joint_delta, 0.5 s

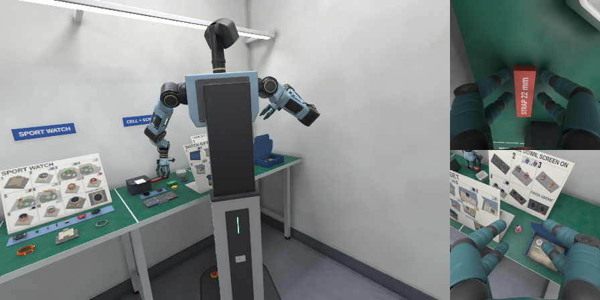R joints -6 53 29 113 94 -89 47, 440 -344 381, 40 59 -70, 83 -56 0, 48, tips 19 -32 131, 19 32 131, -19 33 131, -19 -33 131. L joints 35 31 -40 47 38 -76 42, 480 404 19, -12 17 -98, -81 -59 0, 37, tips 19 27 131, 19 -27 131, -19 -26 131, -19 26 131. Torso joints 862. Base. Camera -971 136 506, 96 -13 -23, -15 -99 -8

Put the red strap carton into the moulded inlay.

R502501498499500501500501t500500500i500500500m500500500r500500500 L438544562556579564449499t500500500i500499500m500500500r500500500 B500500500
